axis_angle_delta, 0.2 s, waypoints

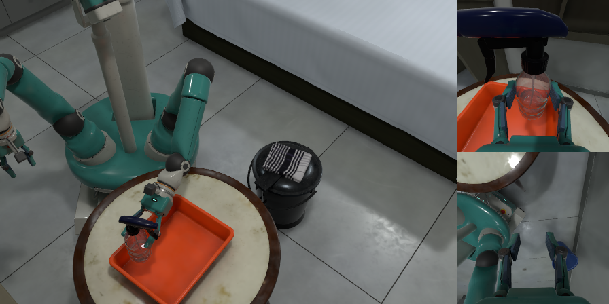R 411 -221 720, 0 0 -100, 66 -75 0, 48. L 619 107 641, 82 -49 -31, -52 -86 0, 60. Camera 1219 311 1682, -65 4 -76, 7 100 0

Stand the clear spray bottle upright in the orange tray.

left position: 0.4 0.5 -3.7; rotation: -0.06 0.05 1.00 1.0; gripper: 5.1
